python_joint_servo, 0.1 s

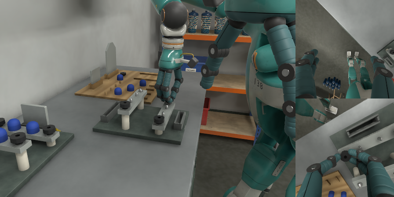R joints 116 69 -101 128 97 -68 53, 376 -168 916, 0 -1 -100, 90 44 -1, 18, tips 0 -18 145, 12 17 146, -12 18 146. L joints 134 69 -106 92 -61 84 -47, 507 232 1076, 0 0 -100, 0 -100 0, 126, tips 0 75 145, 12 -74 147, -12 -74 147. Torso joints 450. Base. Camera 736 434 1180, -40 -84 -36, -91 42 2
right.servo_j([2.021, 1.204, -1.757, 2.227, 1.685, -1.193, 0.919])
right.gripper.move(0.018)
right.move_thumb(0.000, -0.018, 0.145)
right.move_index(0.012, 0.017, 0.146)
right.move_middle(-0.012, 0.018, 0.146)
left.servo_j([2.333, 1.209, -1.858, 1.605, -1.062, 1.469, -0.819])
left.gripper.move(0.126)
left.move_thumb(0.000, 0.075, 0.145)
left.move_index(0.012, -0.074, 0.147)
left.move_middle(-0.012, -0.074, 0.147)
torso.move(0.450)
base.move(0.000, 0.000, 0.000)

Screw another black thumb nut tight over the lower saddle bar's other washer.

right.servo_j([2.048, 1.205, -1.789, 2.227, 1.690, -1.169, 1.410])
right.gripper.move(0.003)
right.move_thumb(0.000, 0.001, 0.137)
right.move_index(0.012, 0.002, 0.141)
right.move_middle(-0.012, 0.003, 0.141)
left.servo_j([2.334, 1.208, -1.857, 1.604, -1.061, 1.470, -0.819])
